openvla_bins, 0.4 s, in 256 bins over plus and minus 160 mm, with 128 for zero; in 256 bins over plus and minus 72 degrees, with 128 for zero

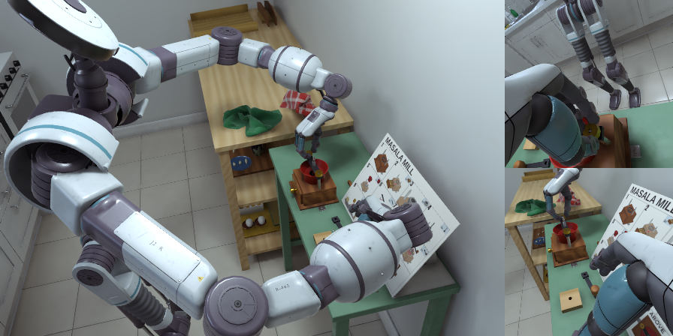R 276 167 1207, -44 55 71, 35 -62 70, 119, tips 21 -14 152, 30 130 154, 6 130 154. L 206 -63 1562, 11 77 62, 82 -42 38, 15, tips 20 -40 152, 34 -76 155, 8 -74 154. Base. Camera 1111, -11 -77 -63

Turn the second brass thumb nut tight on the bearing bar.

128 128 128 128 128 128 255 128 128 128 128 128 128 128 128 128 128 128 127 130 140 138 0 134 127 129 128 130 127 128 131 127 128 128 128
